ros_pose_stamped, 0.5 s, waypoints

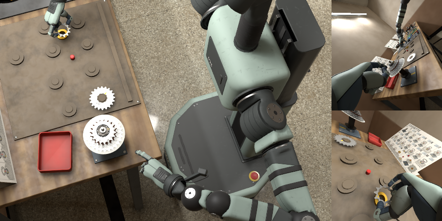R 534 -375 901, -14 20 -97, 82 58 0, 29, tips 13 11 91, 13 69 91, 5 38 52, -8 35 47. L 406 207 998, 27 -39 -88, -50 72 -48, 0, tips 27 -65 79, 24 -93 102, 4 -34 54, -8 -32 49. Base. Camera 500 597 2453, -13 -35 -93, -95 31 1
right_pose: {position: {x: 0.5340, y: -0.3748, z: 0.9006}, orientation: {x: -0.457, y: -0.881, z: -0.056, w: 0.111}}
right_gripper: {position: 0.0294}
right_thumb: {thumb_x: 0.0133, thumb_y: 0.0112, thumb_z: 0.0912}
right_index: {index_x: 0.0130, index_y: 0.0685, index_z: 0.0915}
right_middle: {middle_x: 0.0053, middle_y: 0.0378, middle_z: 0.0525}
right_ring: {ring_x: -0.0082, ring_y: 0.0355, ring_z: 0.0472}
left_pose: {position: {x: 0.4063, y: 0.2067, z: 0.9979}, orientation: {x: -0.289, y: 0.926, z: -0.233, w: 0.074}}
left_gripper: {position: 0.0000}
left_thumb: {thumb_x: 0.0272, thumb_y: -0.0653, thumb_z: 0.0792}
left_index: {index_x: 0.0243, index_y: -0.0928, index_z: 0.1017}
left_middle: {middle_x: 0.0044, middle_y: -0.0341, middle_z: 0.0538}
left_ring: {ring_x: -0.0080, ring_y: -0.0315, ring_z: 0.0491}
base: {forward: 0.0000, left: 0.0000, turn_left: 0.000}

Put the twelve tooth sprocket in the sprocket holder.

right_pose: {position: {x: 0.5354, y: -0.3726, z: 0.8974}, orientation: {x: -0.458, y: -0.881, z: -0.052, w: 0.109}}
right_gripper: {position: 0.0141}
right_thumb: {thumb_x: 0.0133, thumb_y: 0.0163, thumb_z: 0.0900}
right_index: {index_x: 0.0137, index_y: 0.0628, index_z: 0.0901}
right_middle: {middle_x: 0.0053, middle_y: 0.0378, middle_z: 0.0524}
left_pose: {position: {x: 0.4063, y: 0.2067, z: 0.9979}, orientation: {x: -0.289, y: 0.925, z: -0.234, w: 0.074}}
left_thumb: {thumb_x: 0.0278, thumb_y: -0.0659, thumb_z: 0.0796}
left_index: {index_x: 0.0240, index_y: -0.0929, index_z: 0.1016}
left_middle: {middle_x: 0.0044, middle_y: -0.0341, middle_z: 0.0537}
left_ring: {ring_x: -0.0081, ring_y: -0.0316, ring_z: 0.0498}
base: {forward: 0.0002, left: 0.0001, turn_left: 0.000}
